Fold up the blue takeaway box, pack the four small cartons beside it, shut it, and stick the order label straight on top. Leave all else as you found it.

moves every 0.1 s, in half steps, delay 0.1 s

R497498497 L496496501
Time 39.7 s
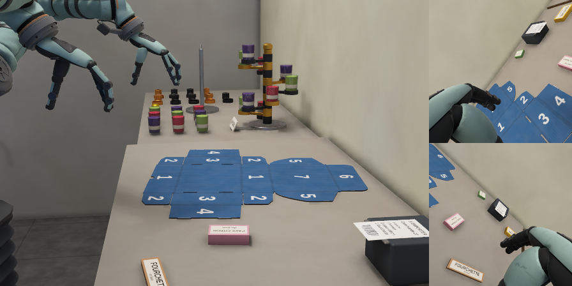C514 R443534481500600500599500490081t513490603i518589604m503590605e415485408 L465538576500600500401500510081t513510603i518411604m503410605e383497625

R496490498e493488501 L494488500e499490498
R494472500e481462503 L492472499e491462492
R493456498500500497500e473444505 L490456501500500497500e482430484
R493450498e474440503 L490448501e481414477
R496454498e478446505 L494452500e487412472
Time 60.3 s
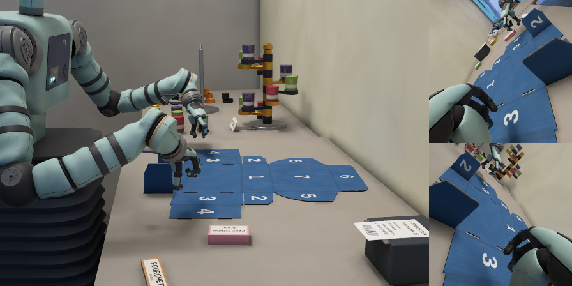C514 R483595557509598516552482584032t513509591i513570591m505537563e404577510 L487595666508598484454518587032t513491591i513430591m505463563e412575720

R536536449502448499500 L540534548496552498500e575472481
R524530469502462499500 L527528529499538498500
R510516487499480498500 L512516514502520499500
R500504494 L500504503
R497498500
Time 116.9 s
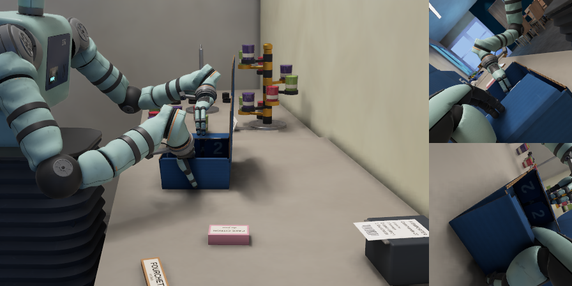C514 R485605590529596495510502599005t511530604i517546603m504548603e420578522 L489587649499595469504531595052t512492604i518429605m503427606e429572712

L498540488516502500500m500501500
L499538493520502499500
L500534497522502498500
L500524500517500499500i500501500
L500512500510500499500m500502499
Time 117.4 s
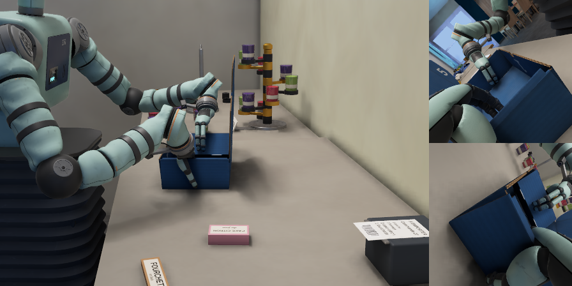C514 R485605590529596495510502599005t511530604i517546603m504548603e420578522 L489597647499599483506517598051t512492604i518429605m503428606e431573709

hold
hold
hold
L500500500503500500500t501497500
L500502500506500500500t501494500m500500501
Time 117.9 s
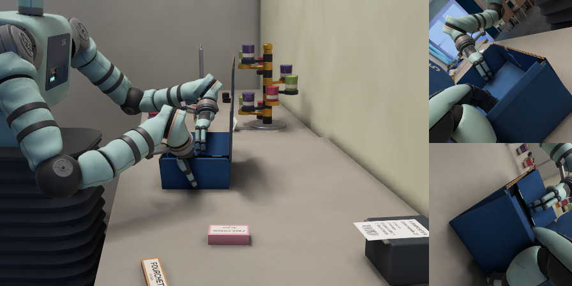C514 R485605590529596496510502599005t511530604i517546603m504548603e420578522 L489599647499599487506513599050t512492604i518429605m503429605e431572709

L501504502507498499500
L501506504510498499500t500495500
L501506504512500498500t500489499i500509500m500505499
L501506502510500499500t500489499
L501504502508500501500t500494500i500507500
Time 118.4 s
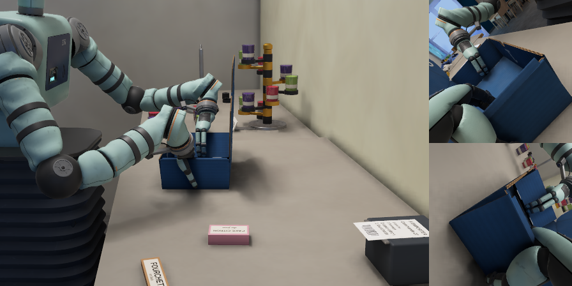C514 R485605590529596495510502599005t511530604i517546603m504548603e420578522 L489600648499600495506505600043t513485604i518430605m503430605e432571709

L500504503507500499500t500494499i500506499m500504500
L498506501507500499500t500493499i500506499m500504500
L498506501506500500500t500492499i500507499m500504500
L500504503504500499500t501491499i500507500m500504500
L500504503t501490498i499508499m500504500
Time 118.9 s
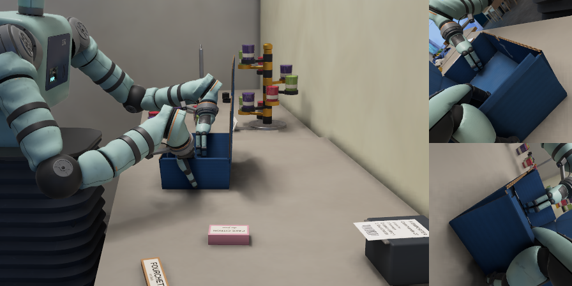C514 R485605590529596495510502599005t511530604i517546603m504548603e420578522 L489602649499600501506499600031t513480604i518437605m503436605e433571709

L501504504503500500500t501490498i499509499m500505500
L500504506t501489497i499510498m500506499e498504494
L500502506498500501500t501489497i500511498m500506499
L501502507494500500500t501489497i500512497m500507498
L501500507490500501500t501488497i500513497
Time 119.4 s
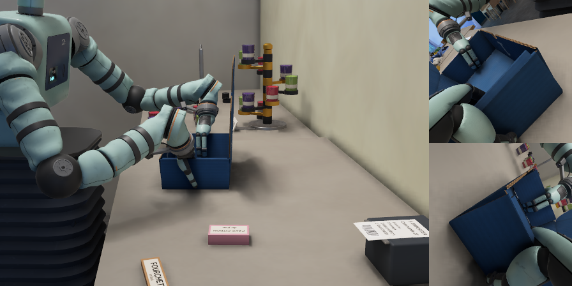C514 R485605590529596495510502599005t511530604i517546603m504548603e420578522 L489603650500600503506497600023t513475603i517439605m503439605e433571709

L501498507484500500500t501489497i499514497m500508498
L501498507480500501500t501489497i499515497
L500498506478500502500t501488496i499515495m500509497
L500498506483500501500t501487496i500516495m501509497
L500498503487500500500t501486495i500515495m501508497
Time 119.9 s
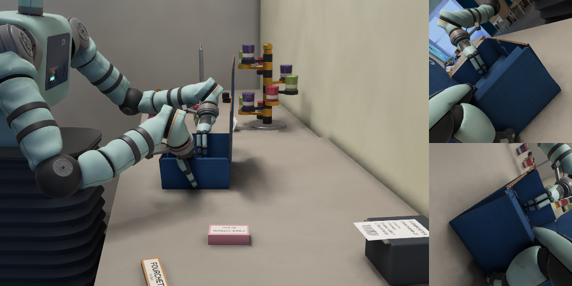C514 R485605590529596495510502599005t511530604i517546603m504548603e420578522 L490603652499599488506512599014t513470602i517443605m503442605e430573709

hold
Lt502485494i499514495m500506498
Lt502484493i499514495m500506498
Lt502483493i499515495m500507498
Lt502481492i499515494m500507498
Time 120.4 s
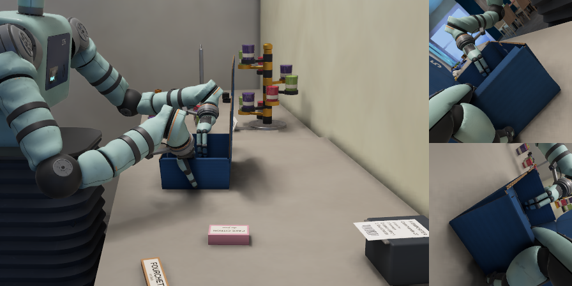C514 R485605590529596495510502599005t511530604i517546603m504548603e420578522 L490603652498599483506517598008t513468602i518448604m504447603e429574710

Lt502480492i499516494
Lt502479490i499517493m500508497
hold
Lt503478489i500518492m500508496
L499498496503500500500t503477488
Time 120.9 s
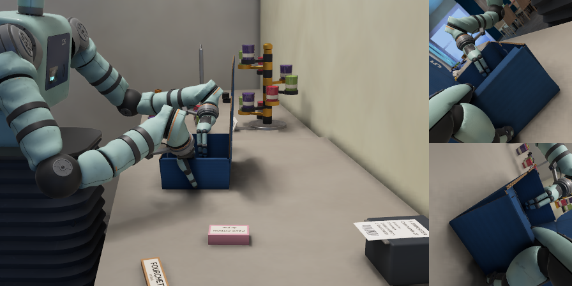C514 R485605590529596496510502599005t511530604i517546603m504548603e420578522 L489603652498598483506517598005t513466602i516450604m504449604e428574710

L500500494509500498500
L500502494517500499500t504476487i503518491m500508496
L499502493524500498500
L499504493529500497500
L499504493529500497500
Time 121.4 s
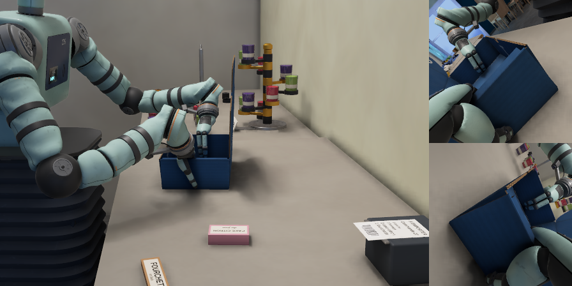C514 R485605590529596495510502599005t511530604i517546603m504548603e420578522 L489603652499600494506506600003t512466602i516451604m503450603e431572710

L500506494523500499500
L499506496513500500500
L500504500497500500500t503474486i500516493m501505498
L500502503483500501500
L498500504476500502500e477520498
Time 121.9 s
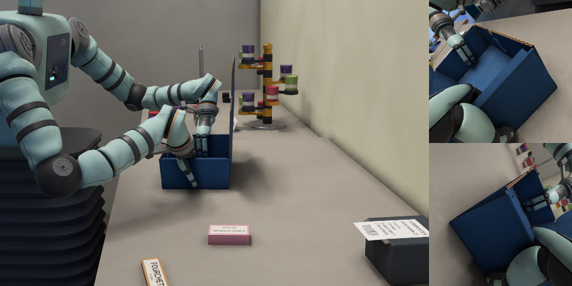C514 R485605590529596495510502599005t511530604i517546603m504548603e420578522 L490604652501600510506490599003t513467602i517452603m503451602e434569710

L501500504471500503500
L501498504470500502500
L500496503472500500500
L500496503477500501500t503476487i501518491m500508496
L500496500486500502500
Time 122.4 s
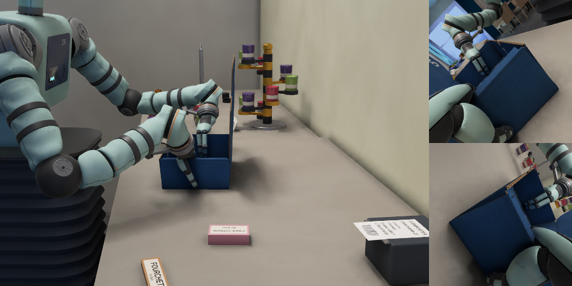C514 R485605590529596495510502599005t511530604i517546603m504548603e420578522 L490603652499599485506515599003t512466602i515450604m503449603e428574710

L500496500491498502500
Li495515493m501507497
hold
L498498501496502501500
Lt504475487i497517492
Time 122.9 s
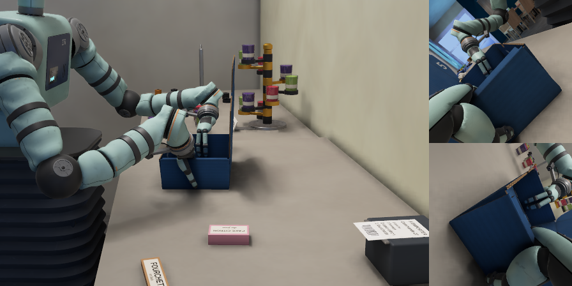C514 R485605590529596495510502599005t511530604i517546603m504548603e420578522 L490603652499597477505523597004t513467602i521451604m503450603e427575710

hold
L498496501t503477489i497515493
L498496501500500497500t502481491i493512494m500505497
L497498500504500492500t501483493i493510495m500504498
L499500498508500485500t501485494m500503498
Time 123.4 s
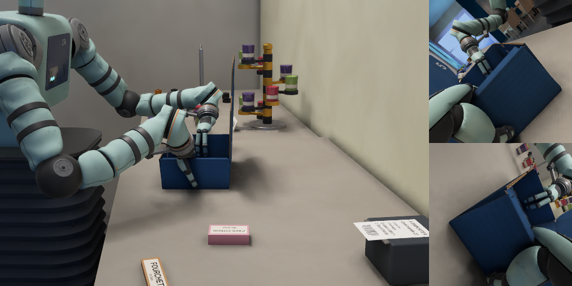C514 R485605590529596495510502599005t511530604i517546603m504548603e420578522 L490603652499597478505522597004t514467602i523451604m504450604e427575710

L499502496515500480500t501487495i497510496
L499504493518498477500t502488495i498510496
L499508493515496477500t502489496
L500516494512498480500i499509497
L500522497506498482500t501489496i499507497m500503499
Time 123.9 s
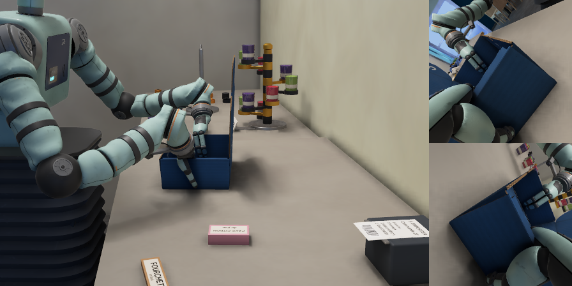C514 R485605590529596495510502599005t511530604i517546603m504548603e420578522 L490603652518598491506508599005t514467603i518451604m504450603e423577710

L500528497503500487500t501487495m500501500e473524483
L500532500499500493500i500506498
L500536500499500493500
L500536500
hold
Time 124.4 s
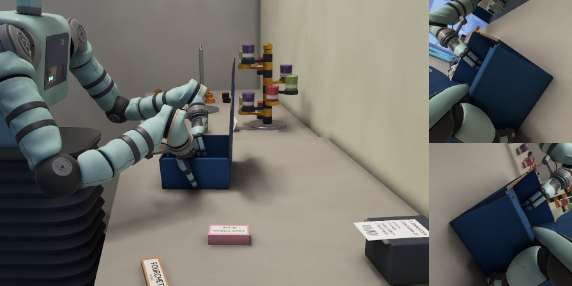C514 R485605590529596495510502599005t511530604i517546603m504548603e420578522 L490605652527596494505505600005t513469603i517453603m504451603e420579708

hold
L501532502
hold
Rt506520492 Lt502487496i500504499
Lt501491497i500502500m500499501
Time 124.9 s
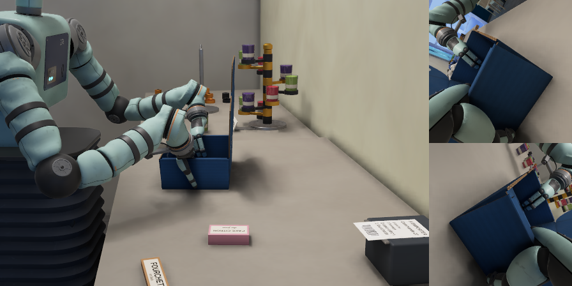C514 R485605589529596495510502599005t511530604i517546603m504548603e420578522 L490605651526596495505504600005t513469603i518453603m504451603e420580708

Lt501493498i499500500m500498501
L503534503t501494498
L503536503t501495499i500499500m500498501
Lt501496499
Li500498500
Lt501496499i500498501m500499500
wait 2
Lt500496499
Rt503511497i500496499m500499500 Lt500498499i500498500m500498500
R503506500t500501500i500499500m500499500 L501530504t500507501i500491501m500491501
R504504499t500499500i500501500m500501500 L501524504t500518501i500481501m500483501
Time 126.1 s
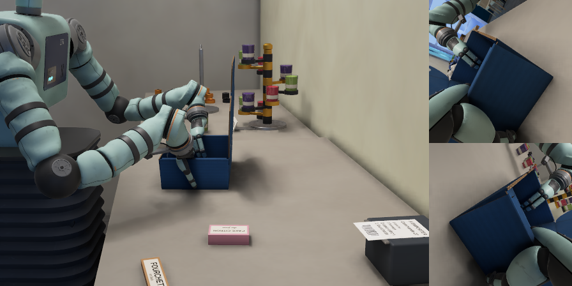C514 R485605589529595495510502599005t512530604i517547604m504548604e420578522 L490605651526596494505505600011t513472604i517449605m504447605e420580708

R504500499t500499500i500502500m500502500 L501514504t500522501i500480501m500483501
R505496496t500499500i500503500m500503500 L501504504i500481500m500487500
R503492497t500498500i500503500m500503500 L500498503i500491499
R500486497503498503500t501491500i500510501m500509501 L497490503499502498500i500497500
R497476497502498509500t501486500i500516501m500514501 L496478501502502506500i500501500
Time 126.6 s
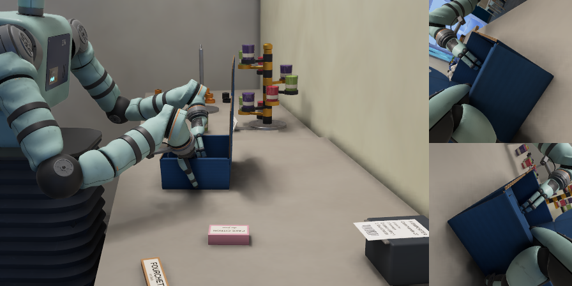C514 R486604589529596496510501600010t511527604i518550604m504550604e420577521 L490605651527596494506505600052t512492605i517427606m504429606e420580709

R496460498502496514500t501482500i500520501m500517501 L496460501505500512500
R496440501504496520500t500485500i500516501m500516501 L494440500507500518500
R496426498504500520500t500490500i500509500 L496424501507498518500e552452519
R494420492503506513500 L495418507503492513500e539454522
R487426482502516509500 L491426518499482508500e517462530
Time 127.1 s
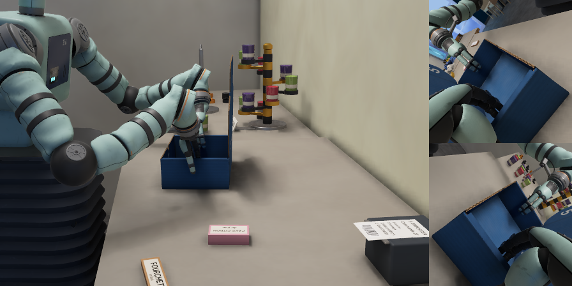C514 R485592589516599499508500600051t512508605i518572606m503571605e429569518 L489592652516599499505500600056t512495605i517427605m504427605e429571714

R481442469504532507500i500501500 L486442533498468507500e492472538
R478458461504544507500 L483458543498456510500e477480541
R477464457503550510500e472486461 L482466547496452511500
R477468454505550512500 L483470548496450511500
R477472454503550510500 L485470547498450510500
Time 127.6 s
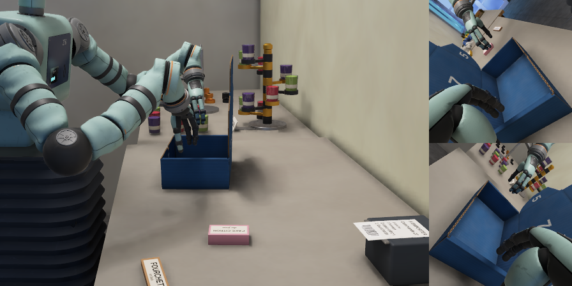C514 R481577580508600498539499592055t512506605i518573605m503573606e427561508 L485577661507600500473502596056t512495605i517427605m504427605e426563724

R479474460504544507500 L485474541498456510500
R486480470502532506500 L488480529498468507500
R490488482501520504500 L493488519500480503500
hold
R499498498 L498498501
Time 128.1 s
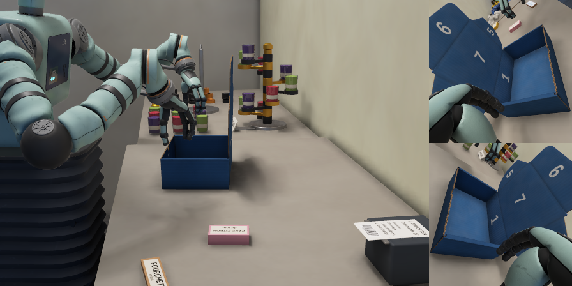C514 R476571571501600500568500573055t512506605i518573605m503573606e422555499 L482571670500600500441500581056t512495605i517427605m504427605e419557733

hold
L497498500500500500500
hold
hold
R496498498 L497498500
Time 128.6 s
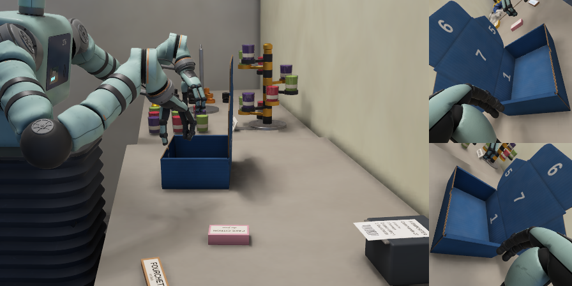C514 R476571571500600499569500573055t512506605i518573605m503573606e422555499 L482571671500600500441500580056t512495605i517427605m504427605e418557734

L496498501
hold
hold
hold
R504504507500492500500t500505500i500495500m500495500
R509510516500480500500t500510500i500490500m500489500e512520521
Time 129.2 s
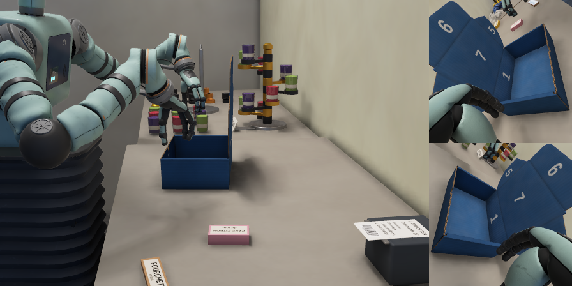C514 R476571571500600499569500573055t512506605i518573605m503573606e421555498 L482572671500600500441500580056t512495605i517427605m504427605e418557734

R514518530500466497500t500511500i500488500m500488500
R521526540499454496500t500511500i500488500m500489500
R524528548499448496500t500503500i500495500
R524528548499446496500t500503500i500496500
R523530543499450496500t500500499e538518552
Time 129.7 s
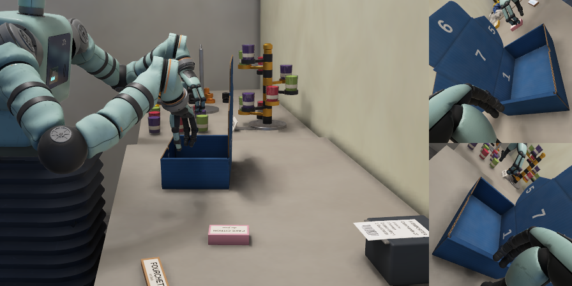C514 R480576578502600499544500590031t512517605i518560605m504560606e428560507 L482572671500600500441500580056t512495605i517427605m504427605e418557734

R519534539499456496500t501507499i500494499m500497499e530520551
R512542527499470496500t500502500i500499500m500499500e512524539
R506550513499486493500t500504499i500497499m500498499
R501556504500494487500t500500501i500502500m500501500
R498556501499498483500 L499496498
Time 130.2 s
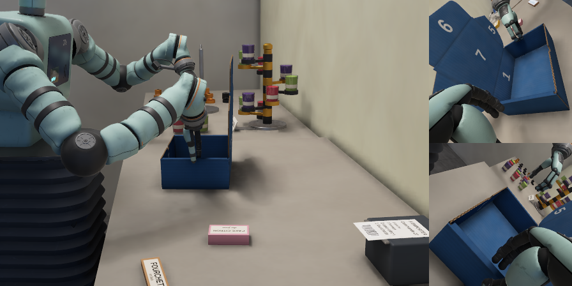C514 R486587588506600499507500600023t513521604i518556605m504557605e433566518 L482572671500600500441500580056t512495605i517427605m504427605e418557734

R497544500498500486500 L499496498
R497528500499502490500
R497514500
hold
R497498497
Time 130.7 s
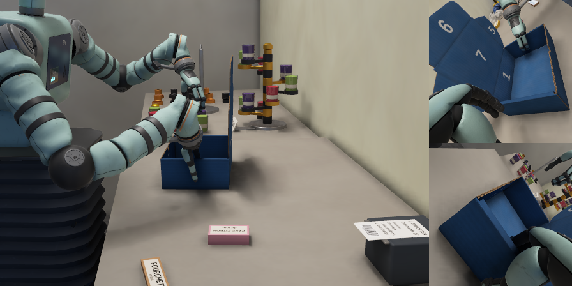C514 R486600589517599499506500600024t513521605i518557605m504557605e426573520 L482571671500600500441500580056t512495605i517427605m504427605e418556734

hold
hold
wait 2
R502496499
hold
hold
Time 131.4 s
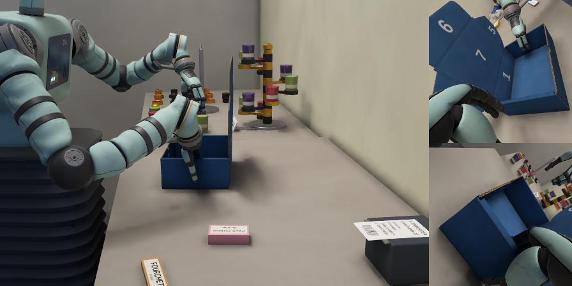C514 R486600589517599499506500600024t513521605i518557605m504557605e426573520 L482571671500600500441500580056t512495605i517427605m504427605e418556734

R497498500
hold
Rt500507499i500496500m500495500
R499502498500500497500
R497506500502500496500m500495500
R496510498503500495500t500504500i500496500m500495500
R496512498505500493500t500503500i500496500m500495500
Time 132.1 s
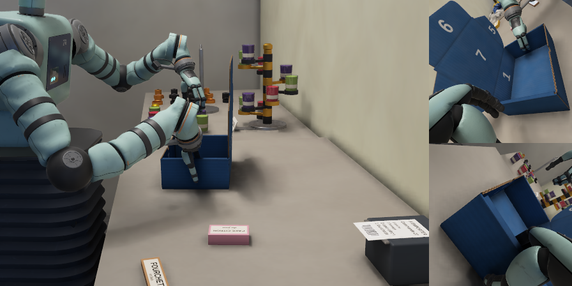C514 R487601589519598500506499600013t513527604i518554605m504553605e425574520 L482571671500600500441500580056t512495605i517427605m504427605e418556734

R497514500504498492500t500503500i500496500m500499500
R497516500504498492500t500504500i500496500m500501500e478518511
R497520497502500490500t500499500i500496500
R497518497502502490500t500502499i500499499m500498499
R496524498501500492500t501510497i500495498m500495499
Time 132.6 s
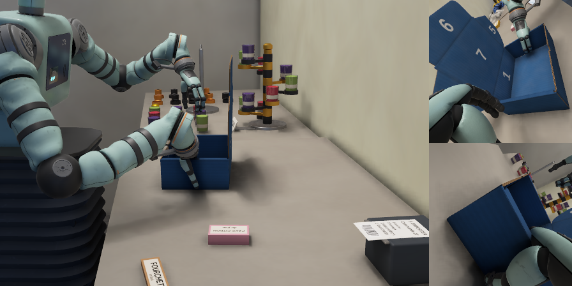C514 R487605589525597503506495600009t513529605i518549605m504551605e420578522 L482571671500600500441500580056t512495605i517427605m504427605e418556734

R497528497t502517493i499492496m500493497
R499528496500500494500t502520492i499491496
Rm500496498
hold
hold
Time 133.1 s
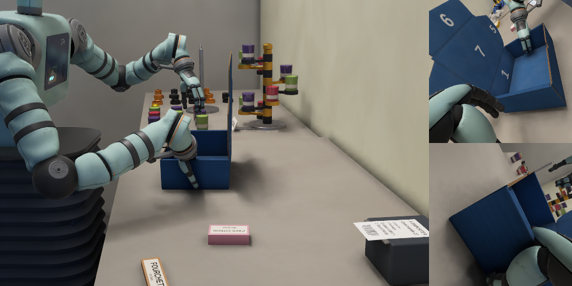C514 R486605589528596504506494600005t512530604i517546604m503547604e418579522 L481571671500600499441500580056t512495605i517427605m504427605e418557733

R500526497t502515495i500494498m500498499
R500528497t502512496i500496499
R500530497t502510497i501497500m500499500
R500532497t502509497i501498500
Rt502508498i500499500
R499534496m501500500
Rt501508498i500501500
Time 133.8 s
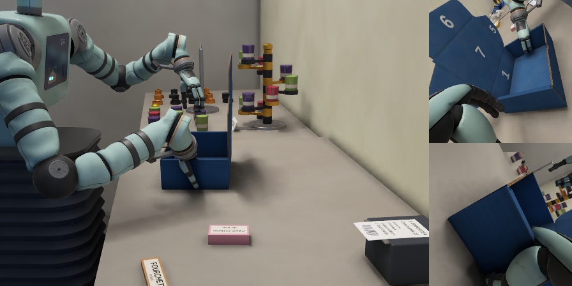C514 R486605589528596503507494600005t512528604i517545604m503547604e418579522 L481571671500600499441501580056t512495605i517427605m504427605e418557733

Rt501508498
hold
Rt501507498
hold
Rt501505499
R498528494t500502500
R499524493t500499500m500501500
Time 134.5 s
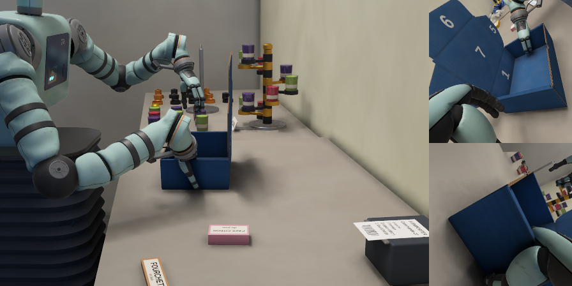C514 R486605589528596503507495600006t512528604i517545603m504547604e418579522 L481571671500600499441501580056t512495605i517427605m504427605e418557733

R498516491t500499500i500501500m500502500
R497506490t500498500i500503500m500503500
R495498491t500497500i500503500m500503500
R496490493t500494500i500506500m500507500
R496480495498500501500t501489500i500515501m500512501
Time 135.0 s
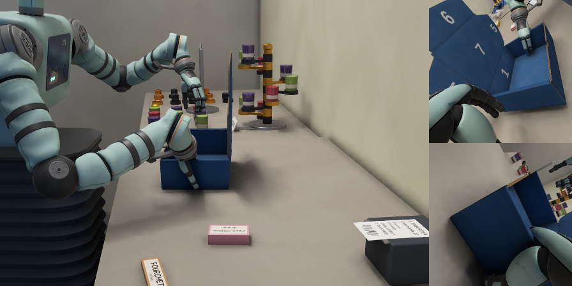C514 R486605588528596503506495600011t512526605i517549604m504550604e418578521 L482572671500600499441500580056t512495605i517427605m504427605e419557734

R494468500498500510500t501485500i500520502m500516501
R494448500496500517500i500515502m500514501
R496430498494500521500e556454489
R497418490496502517500m499504500e548452483
R495416475499508508500t500499500
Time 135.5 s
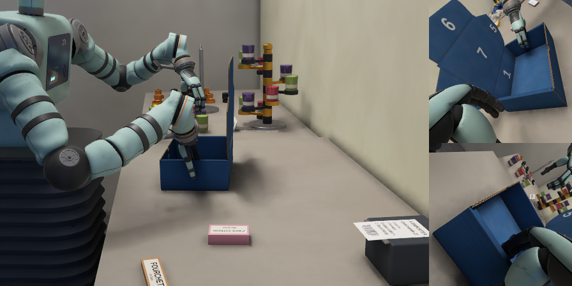C514 R485596588520598500507498600044t512511605i517568606m504567606e426571518 L482571671500600500441500580056t512495605i517427605m504427605e418556734

R492426444500516503500i501500500
R488438414500526500500
R485450398500532500500e452466431
R486460389500534500500e440468435
R486466384500534500500e432468437
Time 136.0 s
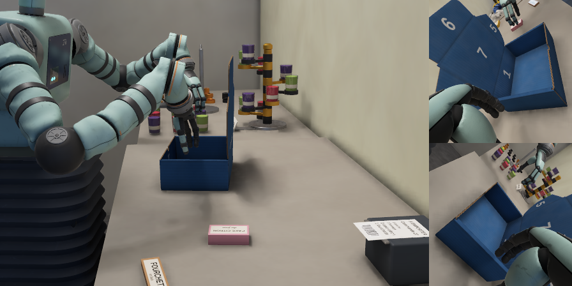C514 R483575570514599496525500597047t512509605i518569606m503569606e424559503 L482571671500600499441500580056t512495605i517427605m504427605e418556734

R485472382500534500500e427468444
R485480382500536503500e426470452
R486488381498536501500e425474464
R485496379498536501500e424482472
R484502378500536500500e429490481
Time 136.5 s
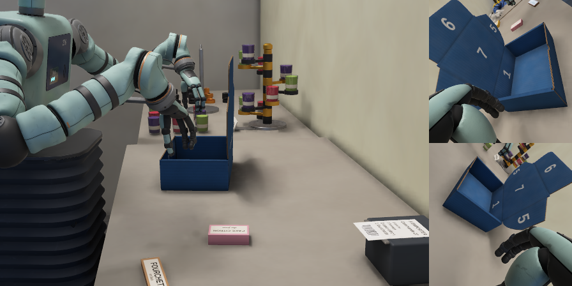C514 R480569542512599493553499585047t512509605i518569606m503569606e404551489 L482571671500600499441500580056t512495605i517427605m504427605e418556734

R487510378499536498500e437500490
R487518378497536500500e443506498
R486526381498536501500e453512503
R485534382498536501500e461516507
R485542385497536500500e468522511
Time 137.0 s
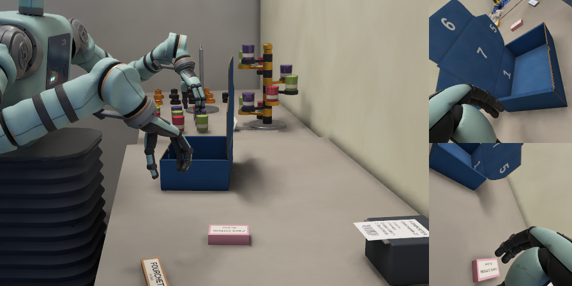C514 R476571509509599490578499563047t512509605i518569606m503569606e386551486 L482571671500600500441500580056t512495605i517427605m504427605e418556734

R484548388497536500500e478524514
R484554391498536501500e486526514
R486554399498534501500
R488546424496526501500
R492532450497518500500
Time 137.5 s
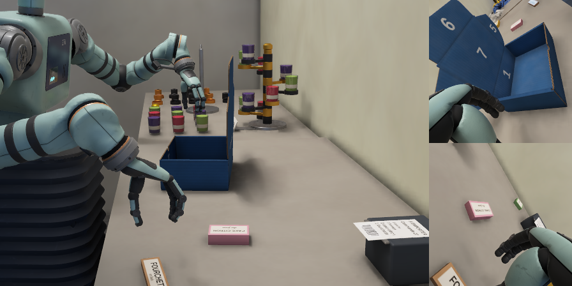C514 R473585476505599488595499532047t512509605i518569606m503569606e381556489 L482571671500600500441500580056t512495605i517427605m504427605e418557734

R494518474498510501500
hold
hold
hold
hold
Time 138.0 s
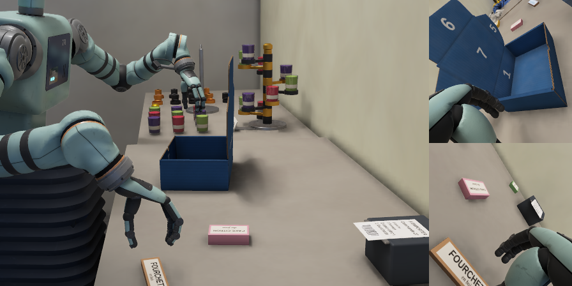C514 R472589469503599487597500524047t512509605i518569606m503569606e381558490 L482571671500600500441500580056t512495605i517427605m504427605e418556734

hold
R498496504
hold
hold
hold
R499510498t500502500i500499500m500499500
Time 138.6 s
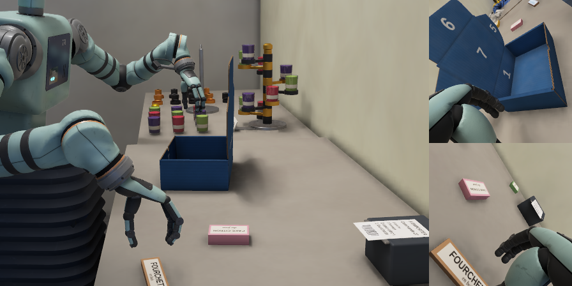C514 R472589469503599486597500524047t512509605i518569606m503569606e381558490 L482571671500600500441500580056t512495605i517427605m504427605e418556734

R500522497t501509499i499495499m500497499
R502536496t500503500i500498500m500499500
R500546494499500498500t501510499i500494499m500496499
R500548497t500497500i500502500m501500500
R499542498i500502500
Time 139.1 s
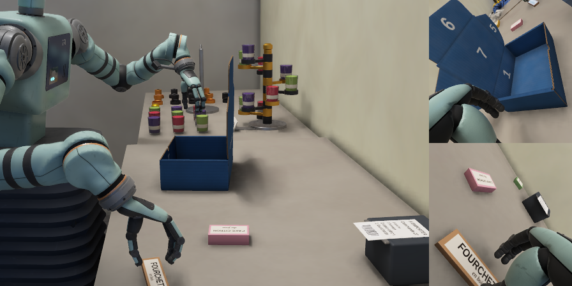C514 R472599468503599486597500524037t513516604i518564605m503566605e382562492 L482571671500600500441500580056t512495605i517427605m504427605e418556734

R498530501m500501500e507522515
R498520501
R498508501
hold
hold
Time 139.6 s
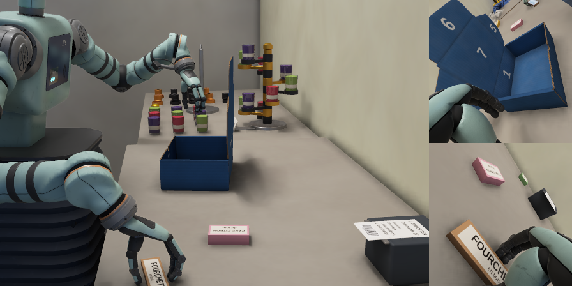C514 R472606468503599486597500524043t513512604i518567605m503567605e383566495 L482571671500600500441500580056t512495605i517427605m504427605e418557734

Rt500503500i500497500m500498500
Rt500506500i500495500m500496500
Rm500496500
Ri500495500m500496500
Rt500504500i500495500m500496500
Ri500495500m500496500
Rt500499500i500499500m500496500
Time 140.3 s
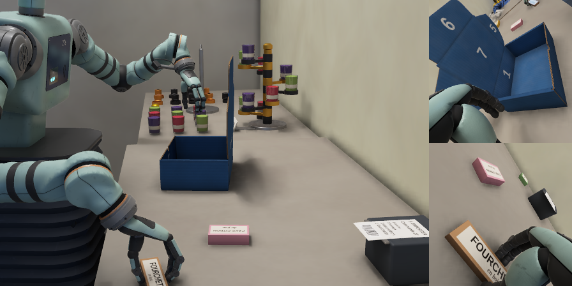C514 R472606468503599486597500524033t513517604i518562605m503562605e383566495 L482571671500600500441500580056t512495605i517427605m504427605e418557734

Rt500503499i500498499m500501500
Rt500507499i500496499m500500499
Rt500508499
Rm500498500
Ri500495499
Rt501506499
hold
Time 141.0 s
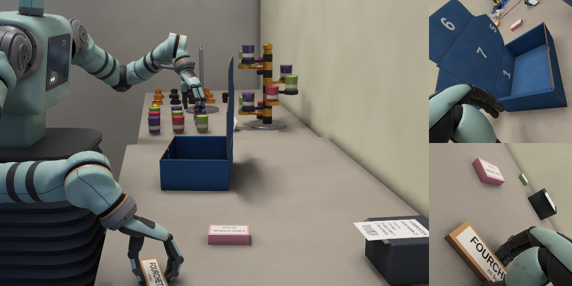C514 R472606468503599486597500524031t513518604i518561605m503562605e383566495 L482571671500600500441500580056t512495605i517427605m504427605e418557734

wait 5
R498494501
R498486501
R498466501
R498448504
R500432521502494499500
